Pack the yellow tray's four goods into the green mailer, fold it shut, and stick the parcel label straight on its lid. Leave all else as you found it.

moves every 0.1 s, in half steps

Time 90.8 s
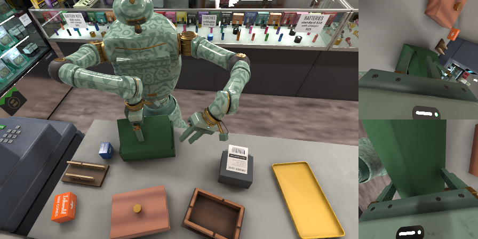C551 R450661365501599486508486401110e381604396 L495654344437576482427435477039e557625421

hold
hold
hold
hold
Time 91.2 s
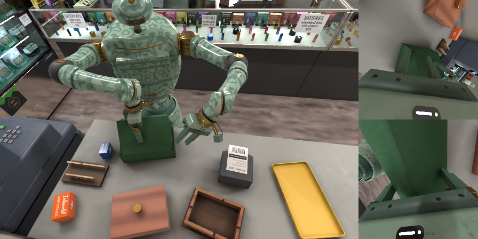C551 R449662365501600494506494400110e382604396 L494654344439577482427436477039e555624419

hold
L490502497500502496500
L480506495499506492500
L465512488497508486500
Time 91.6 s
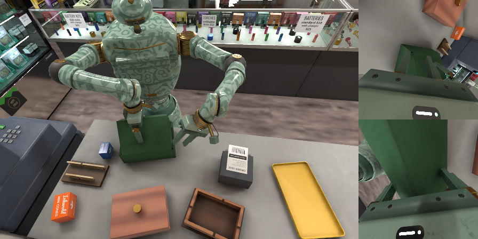C551 R449662365501600494506494400110e382604396 L491655342441579483423439480039e552623418

L451518483497512480500
L439520478496514474500
L435522478494514472500
L435524480496514474500
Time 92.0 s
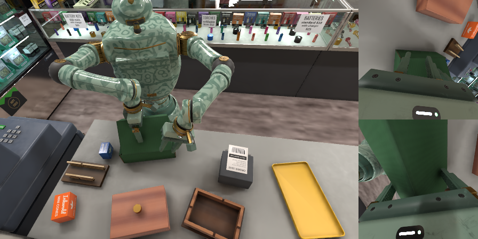C551 R449662365501600494506494400110e382604396 L480658338454588486413453489039e538619409

L433530483495512480500
L430542491497506488500
L434552497498502494500
R500504504502500500500 L447554506
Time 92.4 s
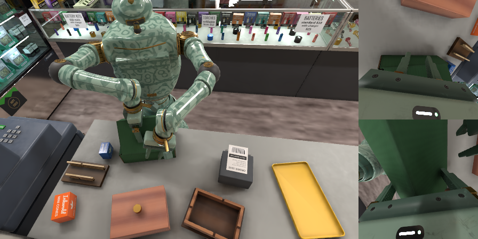C551 R449662365501600494506494400110e382604396 L463669336464592487407463495039e523621404

R499502508496500500500 L465550514
R499494514484498499500 L483536519
R499484518472496498500 L494520522
R500480522466498498500 L499508516
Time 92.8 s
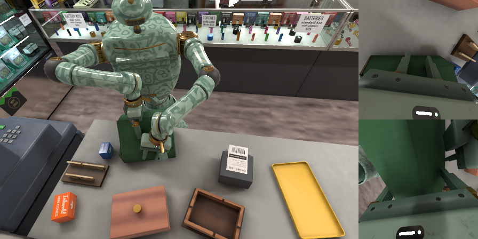C551 R449660368502598478508478403110e379602397 L460676339464592487407463495039e524625403

R500480524466498498500
R498482526468498498500
R498480528472500496500
R498470532
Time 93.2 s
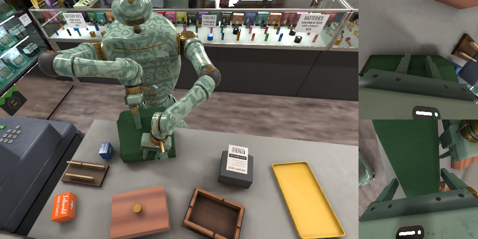C551 R449656373504591458507458410110e376596399 L460676339463592487407462495039e524625403

R498462534500500502500
R498464526512500503500
R499468516522500502500
R500472504530500502500
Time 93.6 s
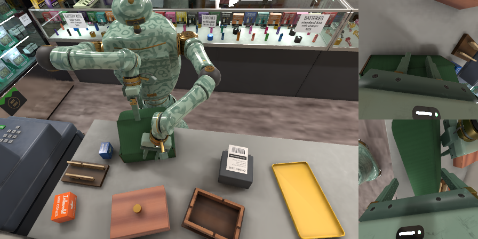C551 R448648378503594467508467406110e375592402 L460676339463592487407462495039e524625404

R498476496536500504500
R500478494536500504500
R502480496534500502500
R500486498522500502500
